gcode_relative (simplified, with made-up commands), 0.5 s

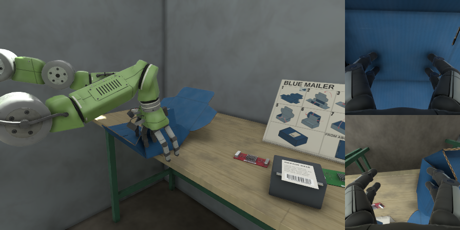R 548 -187 863, 24 2 -97, 2 100 2, 108, tips 18 -63 147, 18 61 147, -18 63 147, -18 -62 147. L 628 13 817, 3 0 -100, 0 100 0, 109, tips 18 62 146, 18 -63 146, -18 -63 147, -18 63 146. Base. Camera 169 -699 1165, 62 74 -28, 77 -64 1

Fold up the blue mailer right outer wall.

T1 G91 G1 X-67.2 Y-25.4 Z-7.9 A-6.0 B-9.9 C-18.2 S111.1
T1 M100 (index) 0.0 -2.3 1.2
T1 M100 (middle) 0.0 -1.3 0.7
T2 G91 G1 X-0.8 Y-0.3 Z0.6 A0.0 B0.0 C0.0 S109.1
T2 M100 (thumb) -0.2 1.0 0.9
